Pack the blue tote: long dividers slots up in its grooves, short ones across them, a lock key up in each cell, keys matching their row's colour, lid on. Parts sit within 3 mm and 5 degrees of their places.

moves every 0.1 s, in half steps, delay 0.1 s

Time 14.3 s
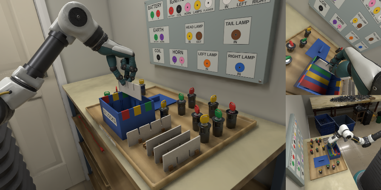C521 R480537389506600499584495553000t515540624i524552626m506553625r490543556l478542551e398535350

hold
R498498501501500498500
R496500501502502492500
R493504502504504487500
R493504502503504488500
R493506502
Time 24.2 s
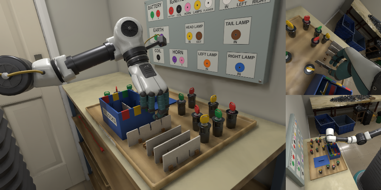C521 R501554363492599513552515416013t515533624i524561625m507560625r490540566l479539560e414517361

R496496499
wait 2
R498506499
R498516499
R498528499
R498530499t500504500i500496500m500496500
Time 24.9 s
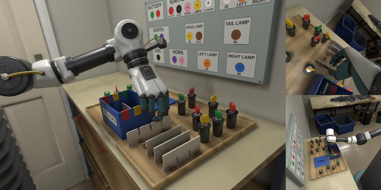C521 R501557363492599513552515416013t515533624i524561625m507560625r490540566l479539560e413518361

R498524499
R498512499t500504500i500496500m500495500
R498504501t500504500i500496500m500495500
Ri500496500m500495500
Rt500504500i500496500m500495500
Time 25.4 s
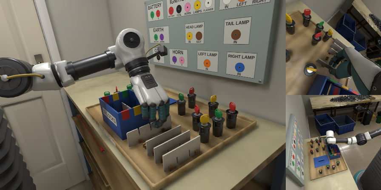C521 R501561363492599513553515416002t515538624i524555625m507554625r490540566l479539560e413519361

Rt501500500i500497500m500499500
R498494499t501508497i499497499m499497498r500500499l500500499
R498490499t502516494i498494497m499494496r500500497l500500497
R498482499t502522491i498492496m499491495
R496470501i498492496r500500497
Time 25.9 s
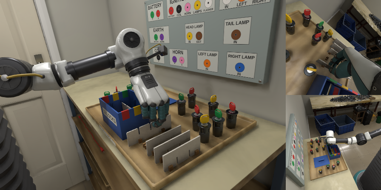C521 R502560363492599513553515416000t515540624i523553625m506553625r490540564l479539557e413518361

R496440501i498491496m499490495r500500497l501501498
R495410503500496500500l501501498
R490392507500486500500r500500497l501501498
R479396515498474499500r500500497l500500498
R466418524494456498500
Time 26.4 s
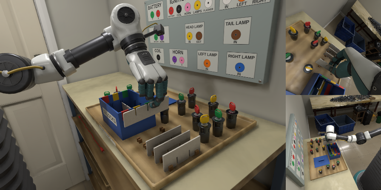C521 R500541364491599512559515421000t515540624i524553625m506553625r490540560l479540554e415516361

R458444532493440496500r500501497l500500498
R450472538491428493500
R447488539491424493500
R445496541494422492500r500501499l500501498
R447496539494424492500
